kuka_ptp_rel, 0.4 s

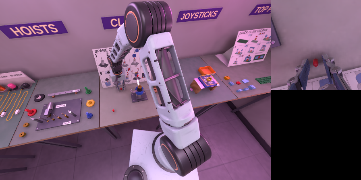R joints -31 43 8 100 -9 38 26, 436 310 873, 0 0 -100, -32 95 0, 34. Torso joints 395. Camera -9 143 1519, 56 6 -83, 11 -99 0

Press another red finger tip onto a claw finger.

PTP_REL {A1 0.05, A2 0.02, A3 0.02, A4 -0.04, A5 0.00, A6 0.08, A7 -0.06}
GRIP(0.8)
